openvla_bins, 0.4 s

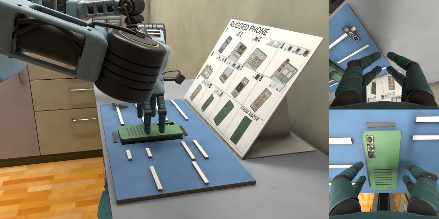R -39 29 828, -2 93 36, 25 36 -90, 87, tips 19 -52 131, 19 52 131, -19 52 131, -19 -52 131. L -82 -136 1083, 12 94 32, 27 -34 90, 12, tips 19 14 131, 19 -14 131, -19 -14 131, -19 14 131. Base. Camera 384, 2 -93 -36

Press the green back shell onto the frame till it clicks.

126 142 136 128 126 128 200 128 128 128 128 128 128 128 128 128 128 128 128 128 128 128 128 128 128 28 128 128 128 128 128 128 128 128 128 128 128 128 128 128 128
